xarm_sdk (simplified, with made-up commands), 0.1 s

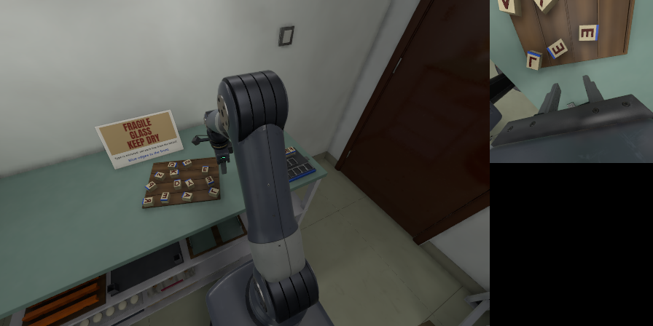R 528 -37 938, 1 -1 -100, 98 -19 1, 46. Base. Head -26 47. Camera 13 118 1522, 61 -31 -73, -45 -90 0
arm.set_servo_cartesian([528.2, -37.3, 938.3, 179.6, 0.3, 79.2])
arm.set_gripper_position(356)
base.move(0.0, 0.0, 0.0)
head.move(-26.4, 46.7)

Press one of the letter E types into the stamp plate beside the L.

arm.set_servo_cartesian([528.5, 15.8, 938.7, 179.8, 0.1, 75.9])
head.move(-26.3, 46.7)
